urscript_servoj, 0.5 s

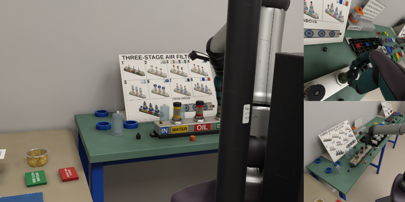R joints 43 15 25 99 -40 43 60, 511 -238 119, 0 1 -100, 55 -84 -1, 18, tips 15 31 124, 24 64 125, 5 63 125, -10 43 56, -22 42 51. Torso joints 584. Base. Camera -508 519 409, 88 -41 -23, -41 -91 2
servoj([0.7545, 0.2550, 0.4325, 1.7241, -0.6988, 0.7592, 1.0440])
rq_move(206)
set_thumb([0.015, 0.031, 0.124])
set_index([0.024, 0.064, 0.125])
set_middle([0.005, 0.063, 0.125])
set_ring([-0.010, 0.043, 0.056])
set_little([-0.022, 0.042, 0.051])
set_torso([0.584])
set_base([0.000, 0.000, 0.0000])

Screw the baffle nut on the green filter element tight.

servoj([0.5780, 0.3285, 0.3435, 1.6244, -0.8124, 1.0488, 1.4859])
rq_move(246)
set_thumb([0.020, 0.065, 0.108])
set_index([0.021, 0.046, 0.118])
set_middle([0.006, 0.045, 0.116])
set_ring([-0.010, 0.044, 0.055])
set_base([0.000, 0.000, 0.0001])
